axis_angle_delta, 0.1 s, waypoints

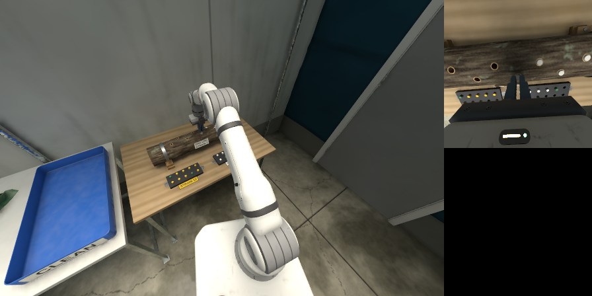R 728 156 166, 0 0 -100, 36 -93 0, 6. Camera 1 138 793, 66 -11 -75, -16 -99 0

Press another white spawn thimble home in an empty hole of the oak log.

position: 0.0 0.0 0.0; rotation: 0.10 0.30 -0.95 0.3; gripper: 0.0
